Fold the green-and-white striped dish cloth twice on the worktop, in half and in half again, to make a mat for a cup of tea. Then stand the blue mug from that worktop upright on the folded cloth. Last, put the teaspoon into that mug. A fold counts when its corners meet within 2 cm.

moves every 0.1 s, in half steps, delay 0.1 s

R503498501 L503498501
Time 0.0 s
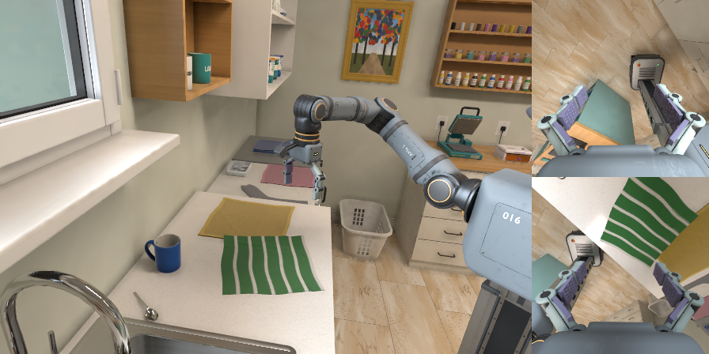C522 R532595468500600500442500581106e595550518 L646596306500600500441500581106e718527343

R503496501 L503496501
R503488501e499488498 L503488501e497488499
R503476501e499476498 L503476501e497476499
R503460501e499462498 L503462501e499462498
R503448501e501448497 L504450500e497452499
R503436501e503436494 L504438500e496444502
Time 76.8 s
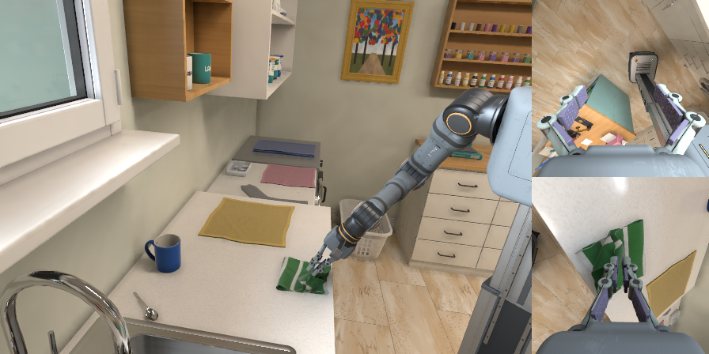C522 R545653460453587513422452541006e628594512 L646542305500600500441500581106e718473343

R481504528477524460500
R481502528475524461494
R480502526475524461500
R480502526475522461500
R479502525475522461500
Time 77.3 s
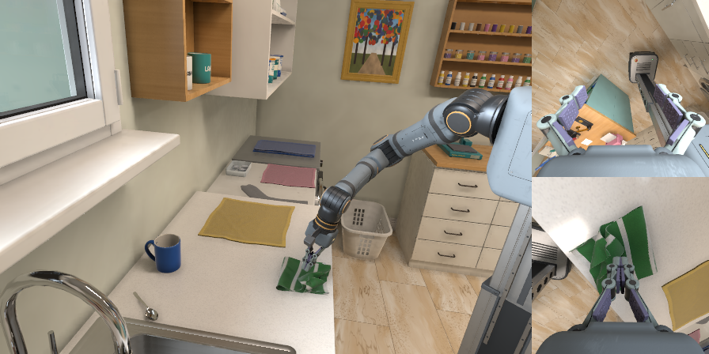C522 R541654465479598503421481559000e608579521 L646542306500600500441500581106e718473343

R479502525475522461500
R479500525475522461500
R481502524476522463500
R483506523480520465500
R487514518482518471500
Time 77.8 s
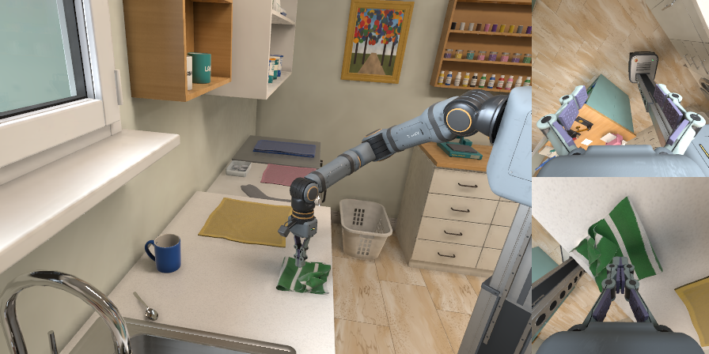C522 R536655470506599488431513571000e599575520 L646542306500600500441500581106e718473343

R493526513487512480500
R497536506492508489500
R501536502
R504530498
R508518494
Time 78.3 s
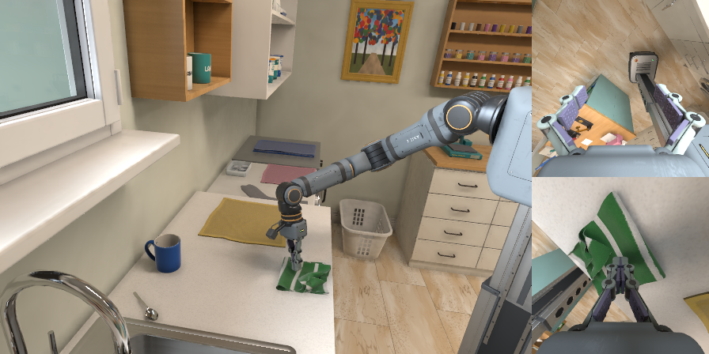C522 R534661472517596479438526574000e597581513 L646542306500600500441500581106e718473343

R514508488
R521500480
R525498475
R529498469
R529498469
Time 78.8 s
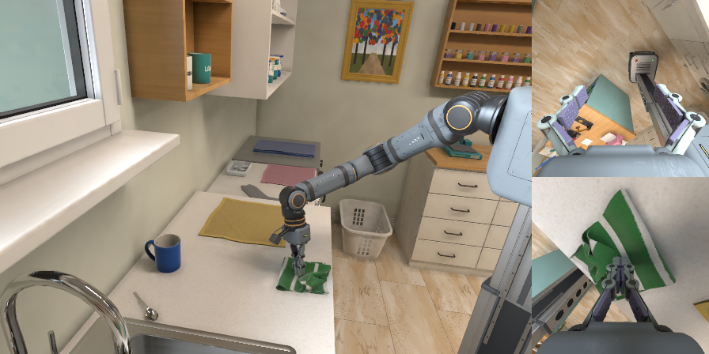C522 R537663469516597480438526574000e599583512 L646542306500600500441500581106e718473343

R531498468
R529496469
R530496466
R530496466
R531496468
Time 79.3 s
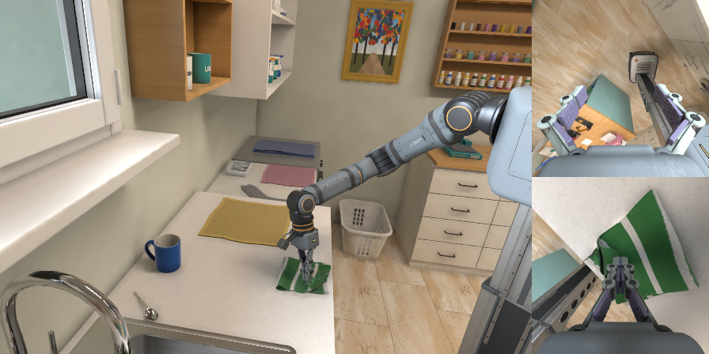C522 R543663463516597480438526574000e602585513 L646542306500600500441500581106e718473343

R529496469
R528496467
R528496467
R530496466
R529494469
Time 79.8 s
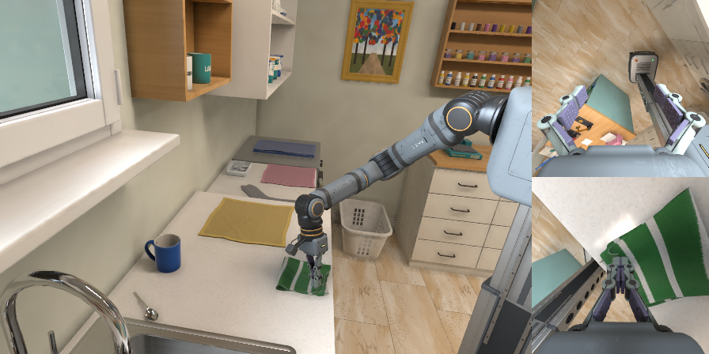C522 R548663456516597480438526574000e605588512 L646542306500600500441500581106e718473343

R529488469
R526480473
R523462475
R519448481
R515444485
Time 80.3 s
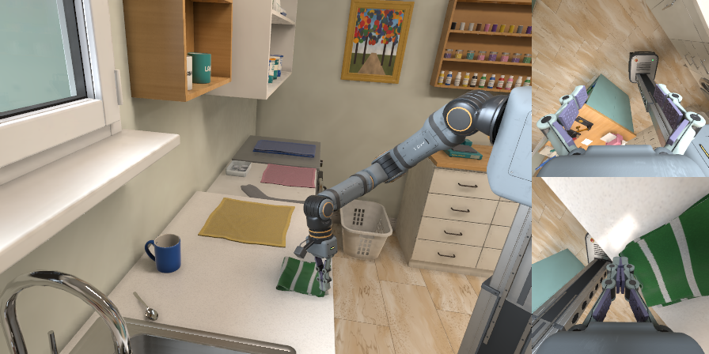C522 R553659450516597480438526574000e607589511 L646542306500600500441500581106e718473343

R510454493
R507472496
hold
hold
hold
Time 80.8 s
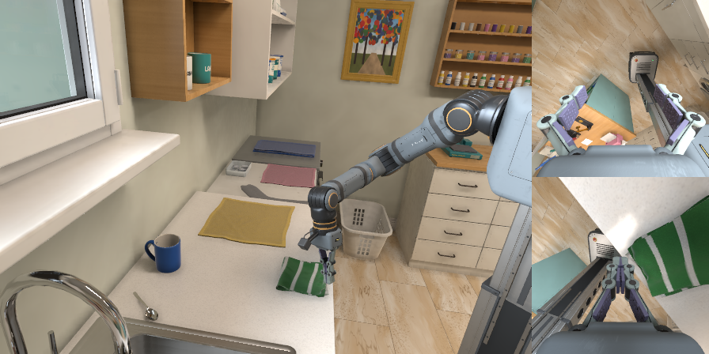C522 R555652448516597480438526574000e605585515 L646542306500600500441500581106e718473343

hold
hold
hold
R502496499
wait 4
R503498505501496502510
R503500510502490504509
R505502518505480506500
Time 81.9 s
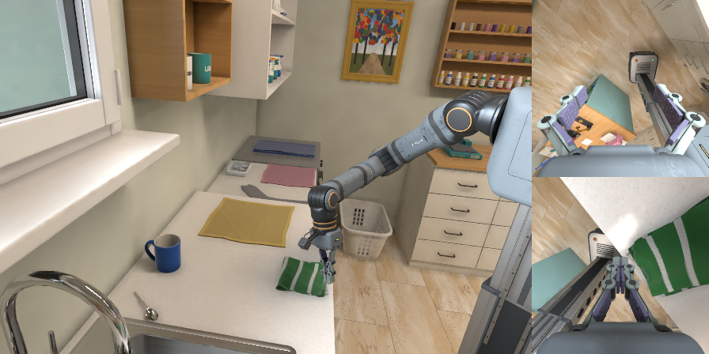C522 R555652448516597480438526574000e605585514 L646542306500600500441500581106e718473343

R506504524508472511516
R507506530510464515500
R508506532511462517514
R507508535511460517500
R507508535511458517504
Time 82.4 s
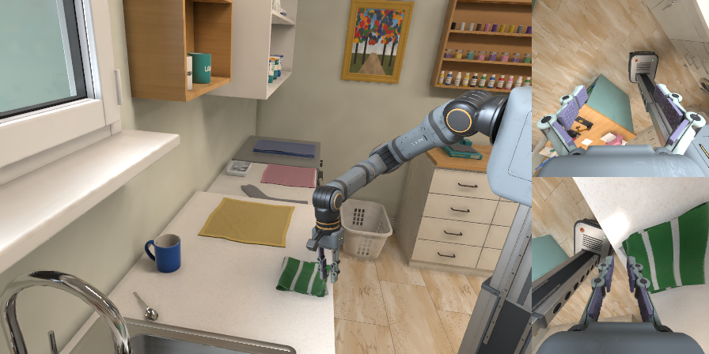C522 R555653453511599488422516560022e606584516 L646542306500600500441500581106e718473343

R507508535511458517500
R506508533511458517500
R506508533511460517500
R506512533511462517500
R505520527509468513500
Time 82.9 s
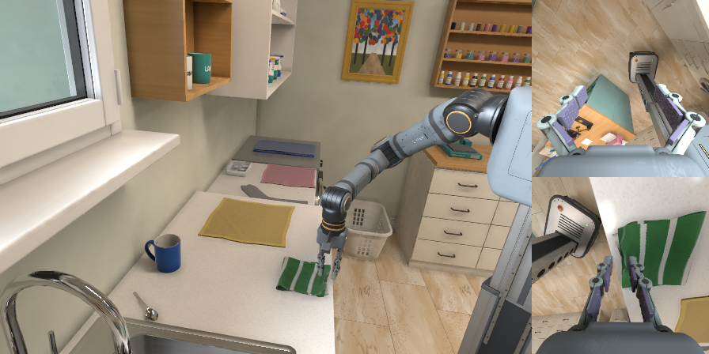C522 R556655460501600498407502536026e608580520 L646542306500600500441500581106e718473343

R506530520506476511500
R504538512504486507500
R504538507
R503530501
R503520501
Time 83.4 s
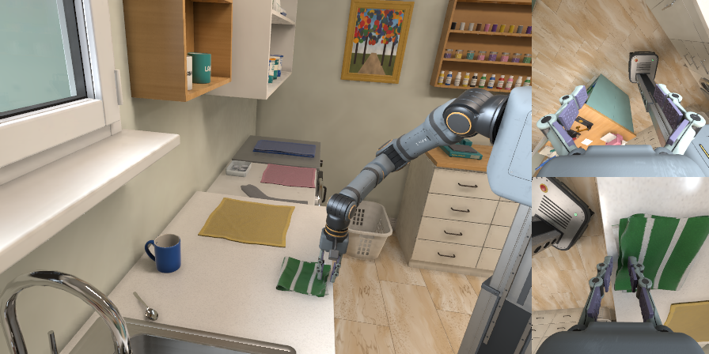C522 R557662463495600501403495523026e612583520 L646542306500600500441500581106e718473343

hold
R501504502
R497500504
R493498504500500500491
R490498503
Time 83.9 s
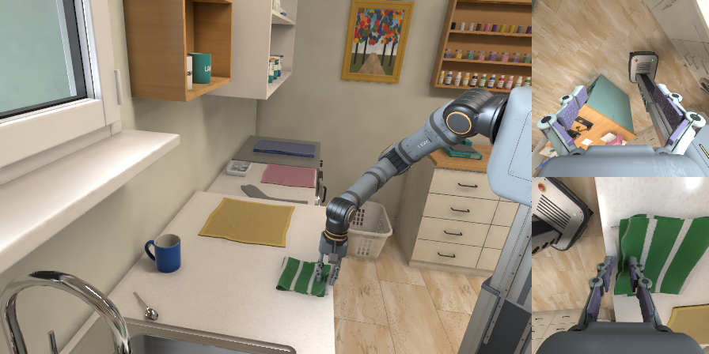C522 R556664463495600502403495523026e614585518 L646542306500600500441500581106e718473343

R488498504500500500474
R488498504
R488498504
hold
hold
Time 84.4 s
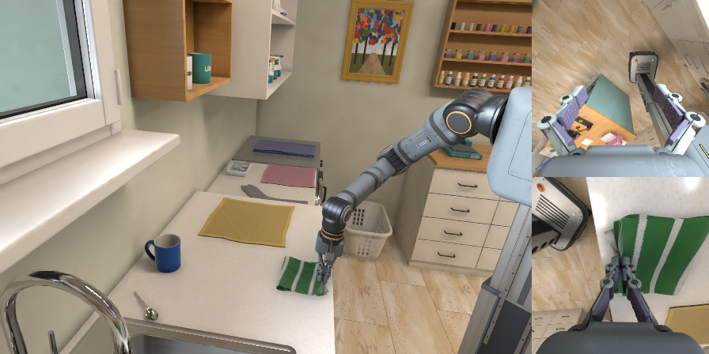C522 R554664464495600502403495523003e613586518 L646542305500600500441500581106e718473343

hold
hold
R501496502
R501492502501500502500
R502488504501498506500
R504486503503496514500
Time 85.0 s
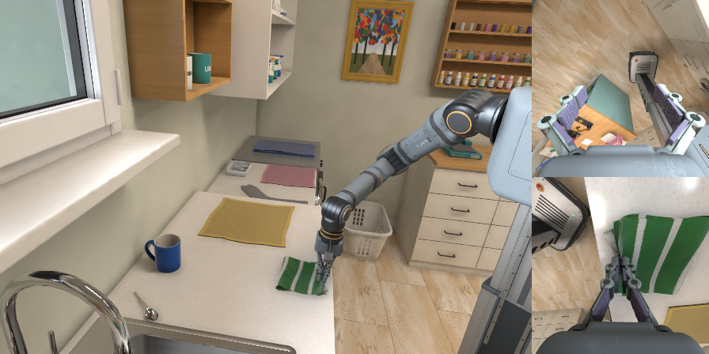C522 R553663464495600502403495523002e613585518 L646542306500600500441500581106e718473343

R506486503506494524500
R510486502508492532500
R511486503509490538500
R511488503509490538500
R508490503508492532500
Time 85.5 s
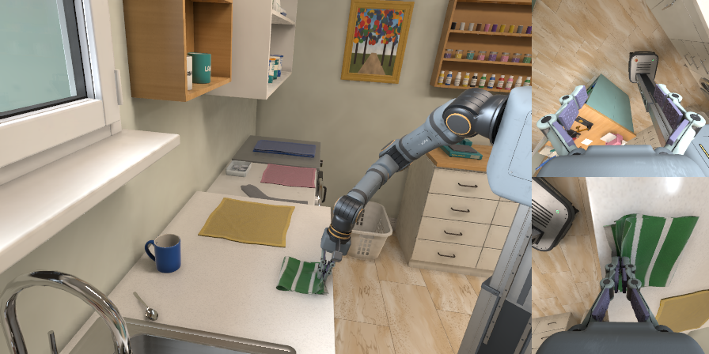C522 R554661464479598505404479519002e617583521 L646542306500600500441500581106e718473343

R505492502506494524500
hold
hold
hold
hold
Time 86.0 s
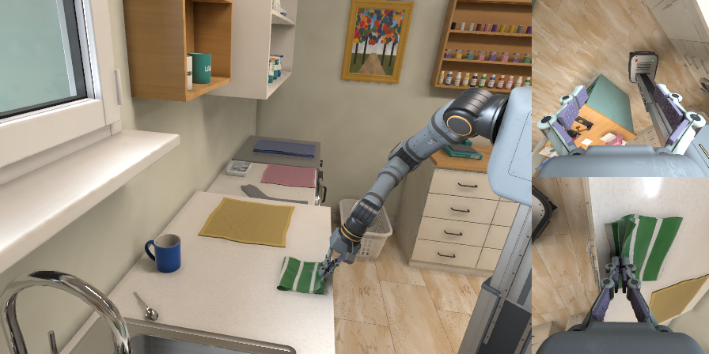C522 R555660465464593508408463514002e624584522 L646542305500600500441500581106e718473343

hold
hold
R503498501501500506500
R505498502502500512500
R508500503503498523500
R511500503506498533500
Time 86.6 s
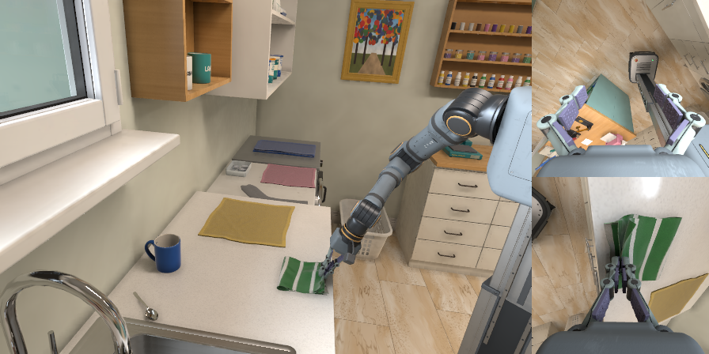C522 R555660465462592508409461514002e625585522 L646542306500600500441500581106e718473343

R514500506506498542500
R514498506508498545500
R514500506507498548500
R513504507507498548500
R513508507507498548500
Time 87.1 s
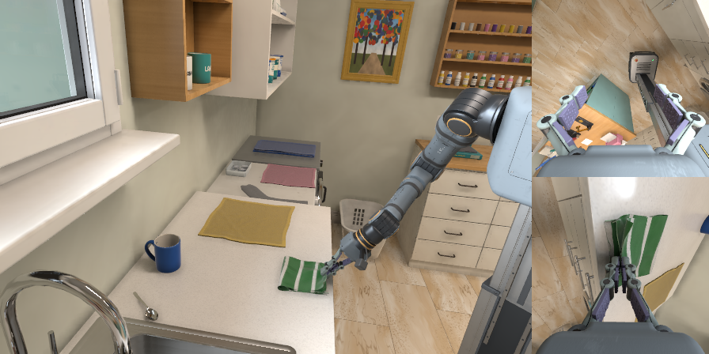C522 R557660465440579511422439511002e644590516 L646542306500600500441500581106e718473343

R513508507508498545500
R513508504505498536500
R510506502504498525500
R507504501503498514500
hold
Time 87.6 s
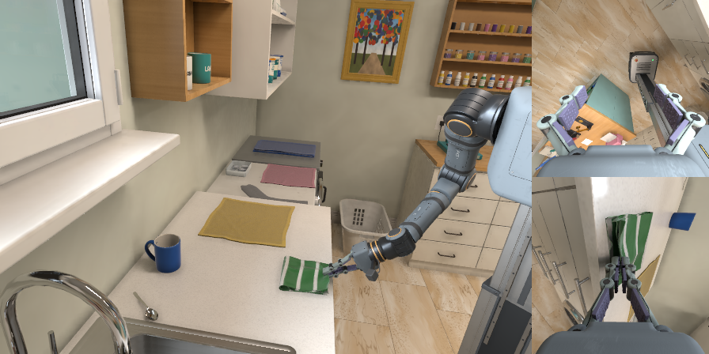C522 R559662466420559513442419507002e661592506 L646542305500600500441500581106e718473343

hold
hold
hold
R501494502498502501527
R501490502
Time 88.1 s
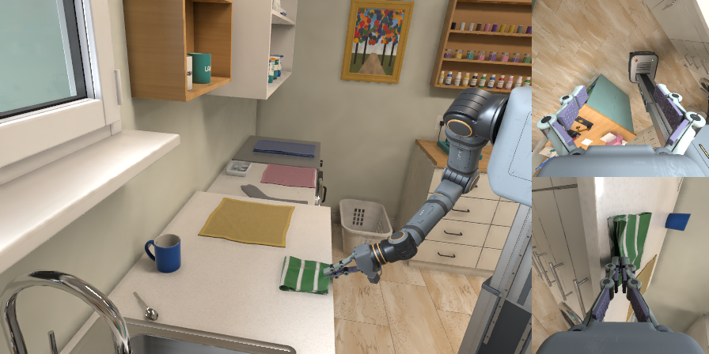C522 R560662466418556513444417506002e662592504 L646542305500600500441500581106e718473343

hold
R501494502500500500500
hold
hold
hold
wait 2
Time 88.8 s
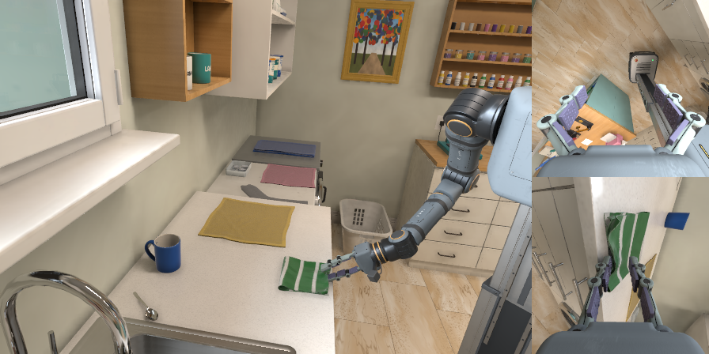C522 R560661466418556513444417506029e662592505 L646542305500600500441500581106e718473343

R508494503
R516490501
R527476499
R533466498501502497496
R531460504499504489500
R524466508499508480492
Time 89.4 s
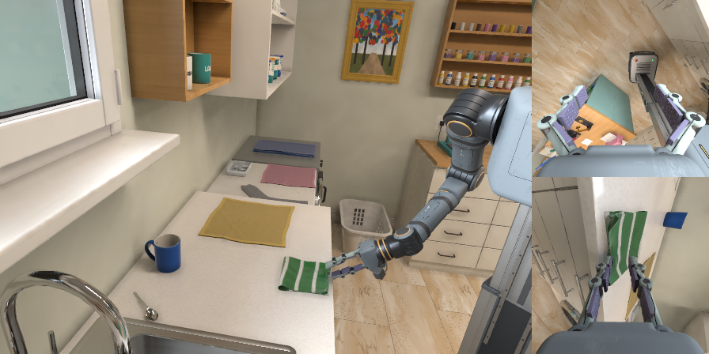C522 R563657466419557514444418506026e666590505 L646542305500600500441500581106e718473343

R515478515498512470500
R507492517498514462494
R503500519497516456500
R501504520496518454494
R504504521496518454500
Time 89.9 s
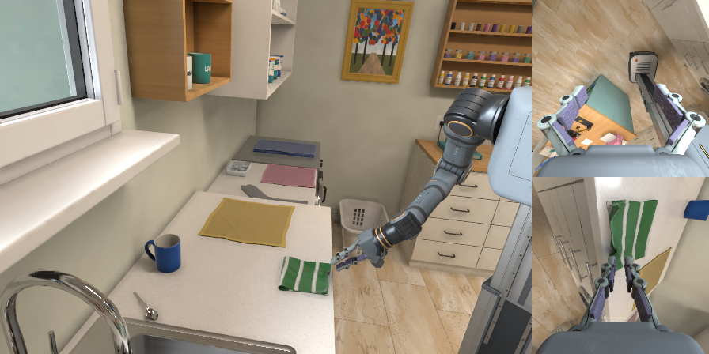C522 R566654469435573519428432513013e659588512 L647542305500600500441500581106e718473343

R504502521498518454497
R505502522498518454500
R505502522498518454495
R505502522498518454500
R505500522498520454500
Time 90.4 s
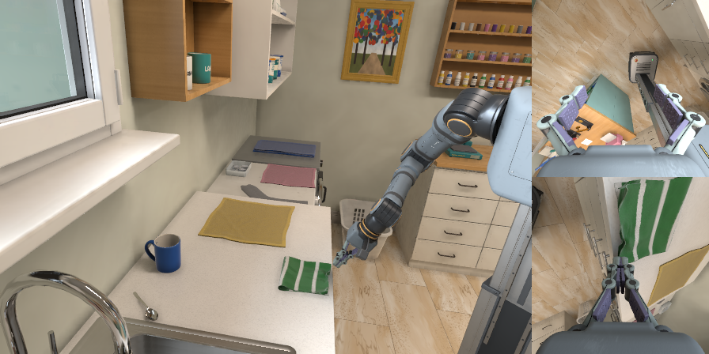C522 R567655472463590523413458524000e634584523 L646542305500600500441500581106e718473343

R503500523498520454500
R503498523498520454500
R502498521499518455500
R503498519498518458500
R503498514498514467500
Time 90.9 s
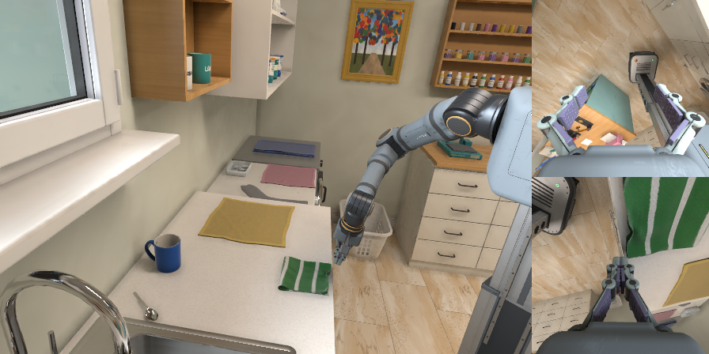C522 R567656476496597525407487535000e613575527 L646542306500600500441500581106e718473343

R504496512499510476500
R503496505497506486500
hold
hold
hold
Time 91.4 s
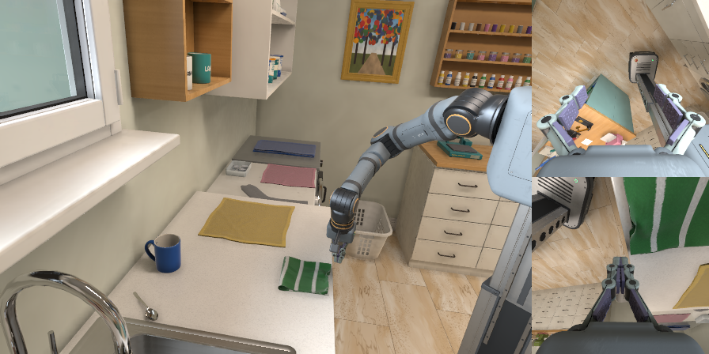C522 R568655478511597523409501541000e608574526 L646542306500600500441500581106e718473343

hold
R501510502501502502500
R502520504501504502500
R502536504501506502500
R504544503501508502500
R501542502
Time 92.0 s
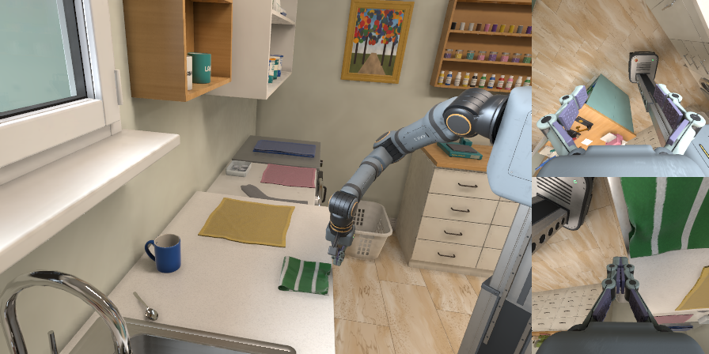C522 R568659478511597524410500543000e610577524 L646542306500600500441500581106e718473343

R498532501
R493516504
R489506506
R486500507
R485500510
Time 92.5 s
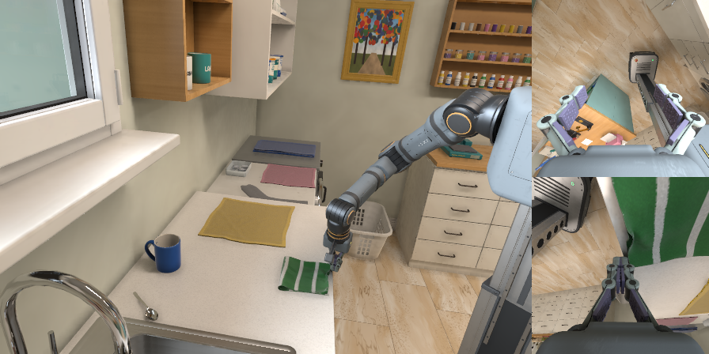C522 R566664479511597524411500545000e615584520 L646542305500600500441500581106e718473343

R487498509
R492498506
hold
R499498503
hold
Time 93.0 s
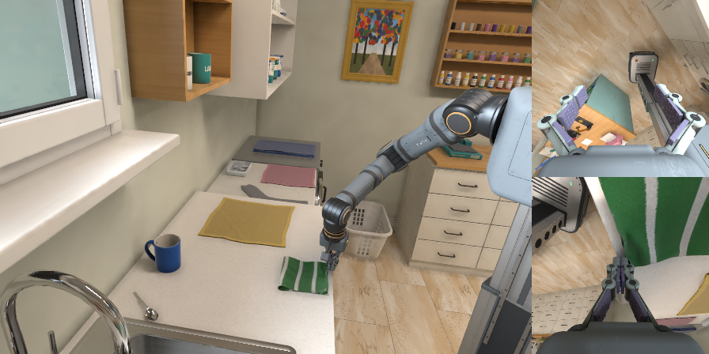C522 R564664480511597523411500545000e613583520 L646542306500600500441500581106e718473343

hold
R504494500
R506488499500500500510
R506474499501498502506
R503462501500494504513
R492462502500486513500
R480468501499478521513
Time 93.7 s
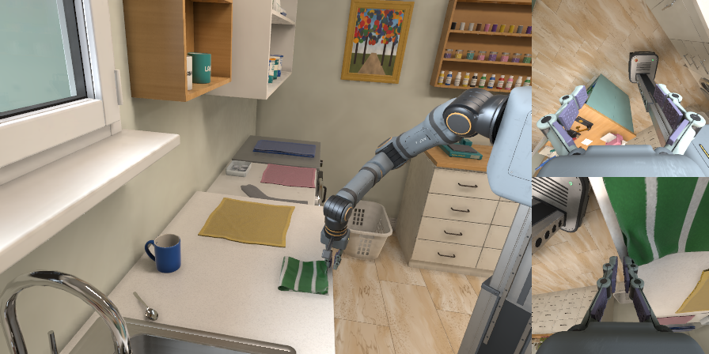C522 R564662480510597524410499544010e612580522 L646542306500600500441500581106e718473343

R472478499499472528500
R470484498498470530510
R472488499499472528500
R479492499499478521500
hold
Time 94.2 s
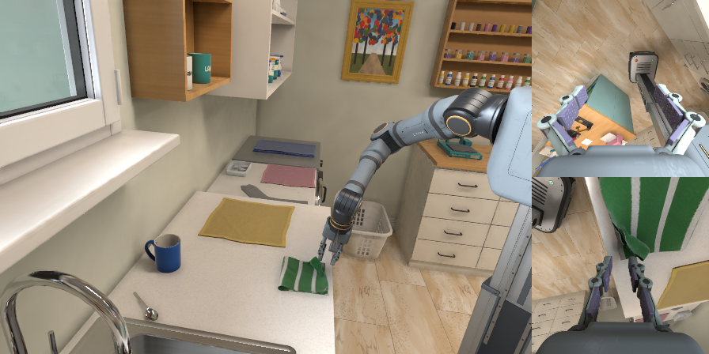C522 R559657480489597524406483528028e608570528 L646542306500600500441500581106e718473343

hold
R500498500499498503500
hold
hold
hold
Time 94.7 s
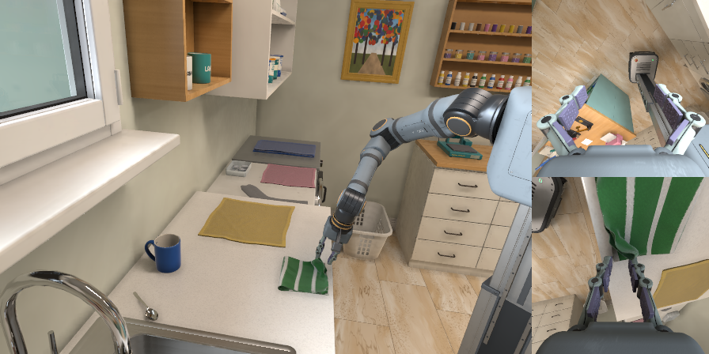C522 R557657480483596522405478523028e607568529 L646542306500600500441500581106e718473343

R501488502
R499478498499498498494
R488470490500492496500
R475470479499486489485
R455478465498476483500
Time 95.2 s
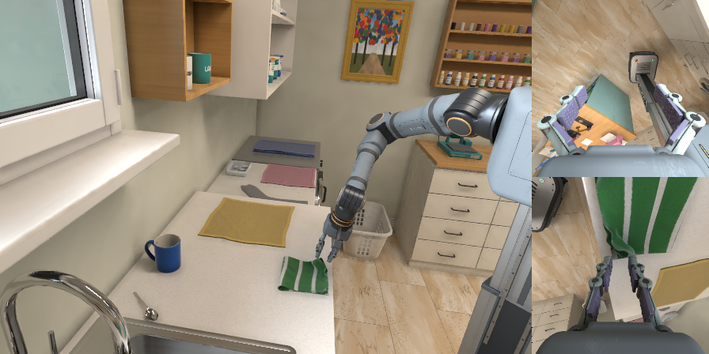C522 R557654479483596522404479521024e604563529 L646542306500600500441500581106e718473343

R441490452498468479488
R435500444498462474500
R435506441498462474492
R448506448498468479500
R461506460499476485500
